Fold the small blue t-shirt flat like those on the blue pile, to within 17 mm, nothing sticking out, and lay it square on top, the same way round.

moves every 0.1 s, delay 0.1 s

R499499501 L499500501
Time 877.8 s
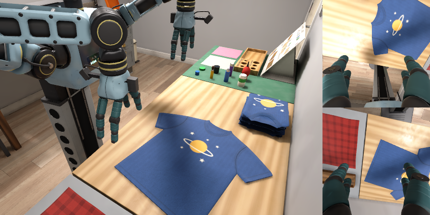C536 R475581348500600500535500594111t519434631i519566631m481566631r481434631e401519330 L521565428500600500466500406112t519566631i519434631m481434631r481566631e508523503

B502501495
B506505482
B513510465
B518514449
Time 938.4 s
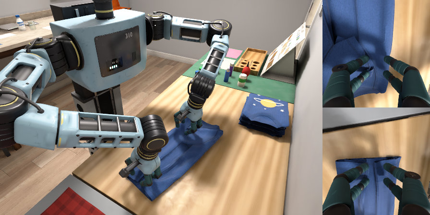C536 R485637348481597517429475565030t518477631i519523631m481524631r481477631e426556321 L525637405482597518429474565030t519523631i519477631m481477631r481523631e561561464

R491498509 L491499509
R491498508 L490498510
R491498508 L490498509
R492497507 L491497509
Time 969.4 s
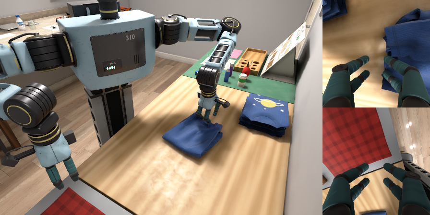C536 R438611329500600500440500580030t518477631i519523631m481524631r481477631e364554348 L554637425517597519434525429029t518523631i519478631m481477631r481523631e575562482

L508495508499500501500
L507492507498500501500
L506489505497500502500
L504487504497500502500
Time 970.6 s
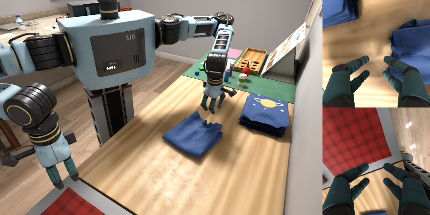C536 R438611329500600500440500580030t518477631i519523631m481524631r481477631e364554348 L557627426510599511433515428029t518523631i519478631m481477631r481523631e571559493

L496487495
hold
hold
hold
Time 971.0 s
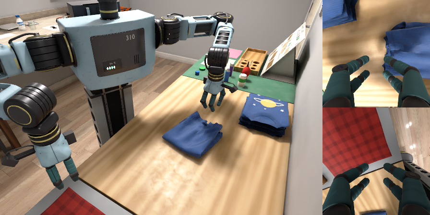C536 R438611329500600500440500580030t518477631i519523631m481524631r481477631e364554348 L556623424507599508432510427029t518523631i519478631m481477631r481523631e571558493

hold
R504500505500502500500t500498499i500502500m500501500r500498500 L498499497t500502500i500497500m500498500r500502500
R509500509500505500500 L496498493
R513501513501507500500t500498500 L495497489m500498500
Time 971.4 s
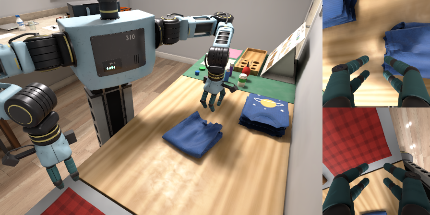C536 R439611329500600500440500580031t518476631i519523631m481524631r481476631e364554348 L555623423507599508432510427031t518524631i519476631m481477631r481524631e571558493

R516501515501509499500m500501500 L494496487
R518502517501510499500 L494496485501500499500
R520502519501510499500 L493496484e509496475
R521502521502511499500 L492497483e509496474
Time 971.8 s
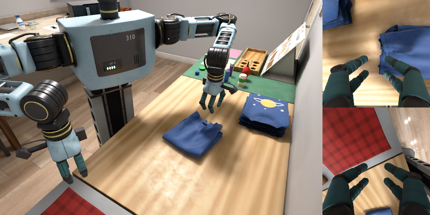C536 R444612334501600501448499586034t518474631i519525631m481525631r481475631e367553345 L554622419507599508432511427034t518525631i519475631m481475631r481525631e573558488

R522503522502512499500 L492497482e508496474
R524503523502513499500 L492498481e507497473
R525503524502513499500 L492497480500500499500e505496473
R526504525502513498500e526491487 L491497479
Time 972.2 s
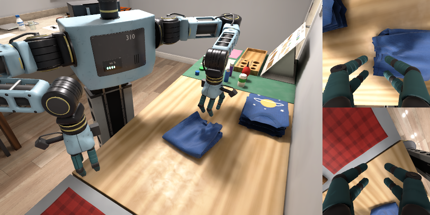C536 R451613340502600503460498592034t518474631i519525631m481525631r481475631e373552341 L552621413508599509432512427034t518525631i519475631m481475631r481525631e575557480

R527505526503514498500e527491487 L490498478
R528505526503515498500e530492487 L490498477
R528505527503515498500e530496487 L490498477500500500500
R529505528502515498500 L490499477
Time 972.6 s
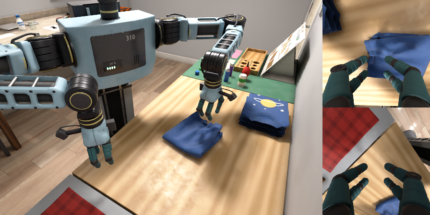C536 R460614348503600505474496597034t518474631i519525631m481525631r481475631e381549337 L549620406508599509432512427034t518525631i519475631m481475631r481525631e577556471

R529505528502515499500 L490499477501500499500
R530506528502516498500 L489500476
R530506528503516498500 L489500476
R530507529503516498500 L489501476
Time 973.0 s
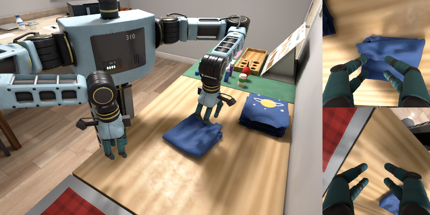C536 R469616356506600506491495599034t518474631i519525631m481525631r481475631e392548333 L546620399509599511432514428034t518525631i519475631m481475631r481525631e577555461

R530507529503516498500 L488501476500500499500
R530507529503516498500 L488502476
R530508529503516498500e540500498 L487503476
R529508528503516498500 L487505476
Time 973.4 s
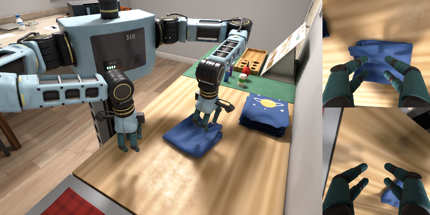C536 R480619366508599508510491599034t518474631i519525631m481525631r481475631e407549331 L542621390510599511433515428034t518525631i519475631m481475631r481525631e575556449

R529509528502516498500 L487506477500500499500
R528509527502515498500 L487507478
R527509526502515498500 L487508479
R526510525503514498500 L487508480
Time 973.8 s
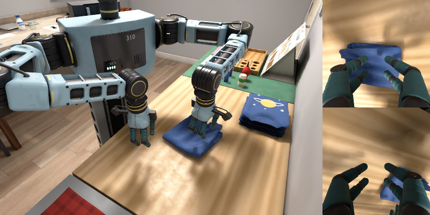C536 R489622375511599508526489596034t518474631i519525631m481525631r481475631e420550331 L538623383511599512433516428034t518525631i519475631m481475631r481525631e573557440

R525510525502514498500 L488508481
R524510524502513499500 L488508483500500499500
R523510523502513499500 L489508484
R522510521502512499500 L489508486
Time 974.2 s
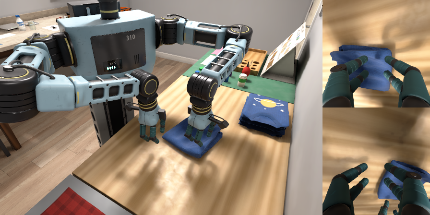C536 R496625381513599509538487591034t518474631i519525631m481525631r481475631e428552333 L535626377511599512433516428034t518525631i519475631m481475631r481525631e571558435

R520510520502512498500 L489508487
R518510518502511498500 L489508489500500500500
R516510517501510498500 L490509490
R515510515501509499500e516521507 L490509491e494505491
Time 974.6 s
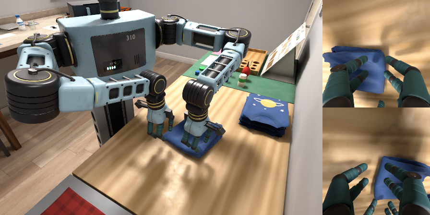C536 R503628387515598509550485585034t518474631i519525631m481525631r481475631e436554335 L532628373511599513433517428034t518525631i519475631m481475631r481525631e568560429

R513509514501508499500e510532506 L492508493500500499500e493502488
R509506510e505531504 L494505495
hold
R501501502
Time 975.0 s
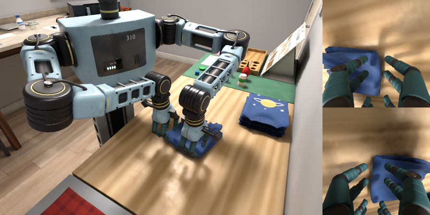C536 R507631391516598509556483581034t518474631i519525631m481525631r481475631e441562338 L530631371512598513433518428034t518525631i519475631m481475631r481525631e566561426

hold
L499500501
hold
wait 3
R498500500
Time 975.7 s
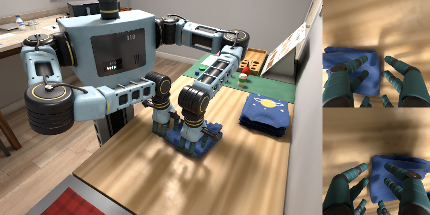C536 R507631391517598509556483581034t518474631i519525631m481525631r481475631e440564338 L530631371512598513433518428034t518525631i519475631m481475631r481525631e565560425

hold
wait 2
R500504501500497500500 L500504502
R502508502501495500500 L500508504
R503513502 L500513506
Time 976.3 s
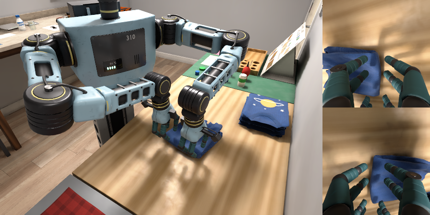C536 R507631391517598509556483581034t518474631i519525631m481525631r481475631e440564338 L530631371512598513433518428034t518525631i519475631m481475631r481525631e565560425

R502516501 L500516506500501501500
R501516501500498499500 L499517505
R500515501 L499516503
R500511501 L499511502500500500500
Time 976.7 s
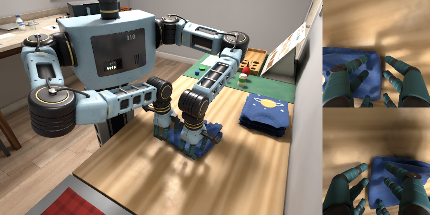C536 R508636391516598510553483583034t518474631i519525631m481525631r481475631e441567338 L530636372511599513433517428034t518525631i519475631m481475631r481525631e566563426

hold
hold
hold
hold
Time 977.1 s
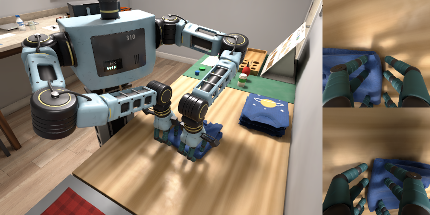C536 R508639391517598510552482584034t518474631i519525631m481525631r481475631e441568339 L530639372511599513433517428034t518525631i519475631m481475631r481525631e565564426

hold
R499500501 L499501501
R499504501 L499504501
R499507501500501501500 L499507501500499499500
R499509501 L499508501
R499508501 L500508501
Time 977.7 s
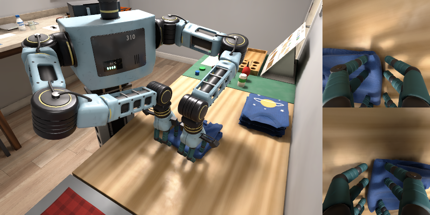C536 R508640391517598510552482583034t518474631i519525631m481525631r481475631e441569339 L530640372512598513433517428034t518525631i519475631m481475631r481525631e565564426

R499507501 L500505501
R499505501 L499501501
Li500500501
R499503501 L499500501
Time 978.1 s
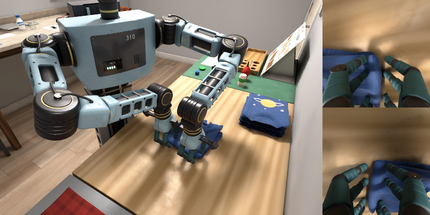C536 R508641391516598510553483583033t518475631i519525631m481525631r481475631e442570339 L530642373512598513433518428034t518525631i519475631m481475631r481525631e565565426

R499502501t501500500 L500501501
L500502501
Li500501500
Rt501499501
hold
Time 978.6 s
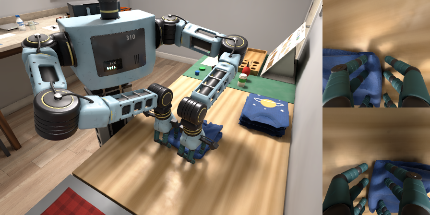C536 R508642391516598510553483583033t519476630i519525631m481525631r481475631e442570339 L530642373512598513433518428034t518525631i519475631m481475631r481525631e565565426

L500502501
Rt500498501i500500501
hold
Lt500500501r500501501
L500501501
Rt500498501
Lt500501500
Ri500500499
hold
Rt500497501
Ri500501500
Rt500501500i500499500m500499500r500501500 Lt500499500i500502500m500501500r500498500
Rt500505499i500493499m500493499r500507499 Lt500494499i500510498m500509498r500490498
Rt500510497i500485496m500486496r500514496 Lt500489497i500517495m500516495r500483495
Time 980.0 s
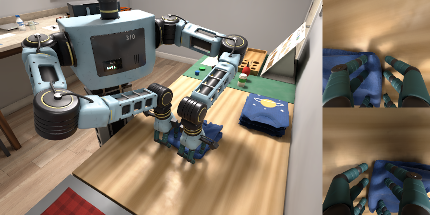C536 R508641391516598510553483583032t519476631i519525631m481525631r481475631e442570339 L530642373512598513433518428033t518525631i519476631m481475631r481524631e565565426

Rt500513495i500480493m500480493r500520493 L500502501t500487496i500520493m500519494r500481493
Rt500499501i500501501m500501501r500499501 Lt500501501i500499501m500498501r500501501
Ri500508503m500507503r500492503 Lt500506503i500491504m500491504r500511504
R499501500t500494503i500507504m500507504r500493504 Lt500506503m500491504
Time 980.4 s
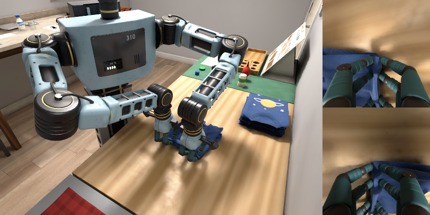C536 R508642392516598510553483583009t519486628i519511627m481512628r481488627e441570339 L530642373512598513433518428010t518515629i519488628m481487628r481511628e565565426

Rt500501500i500497500m500497500r500503500 L499502501t500501501i500492503m500493503r500506502
R500502501t500506498i500488496m500488496r500513496 Li500499501m500498501r500499500
Rt500513495i500478490m500478490r500523490 Lt500492498i500513496m500511497r500487496
R500502501t500516494i500475488m500475488r500525488 Lt500485494i500524490m500522491r500477491
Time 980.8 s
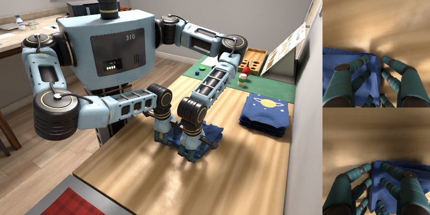C536 R508642392516598510553483583010t519485629i519512629m481512629r481488629e441570339 L530642373512598513433518428023t518519631i519480632m481481631r481519631e565565426

Rt500507498i500489496m500487495r500512495 Lt500483493i500527487m500526488r500475488
Rt500502500i500496499m500493498r500507498 L499501500t500491497i500516494m500515494r500487495
R500502500t500500501i500498500m500496499r500504499 Lt500500501i500504499m500504499r500498500
Rt500499501i500500501m500498500r500502500 L499502500t500505503i500496502m500496502r500506503
